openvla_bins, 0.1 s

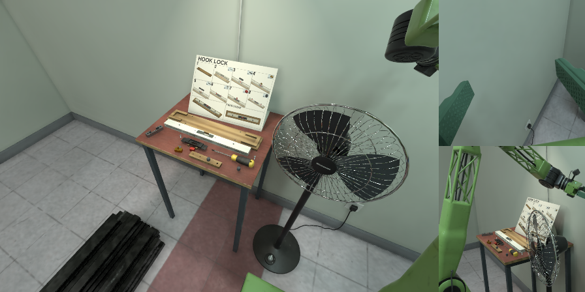R 651 -210 556, 89 14 43, 23 68 -70, 104. Camera 1519, 0 -71 -71

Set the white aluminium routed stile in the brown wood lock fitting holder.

120 124 132 128 126 126 255
